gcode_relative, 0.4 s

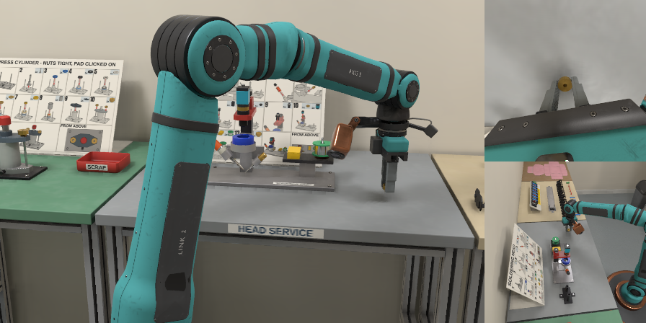R 696 -208 36, 0 0 -100, -85 -53 -1, 25. Camera -568 -568 468, 82 49 -28, 51 -86 0

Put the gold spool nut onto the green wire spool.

G91 G1 X11.4 Y53.6 Z71.8 A0.0 B0.0 C13.7 S0.2
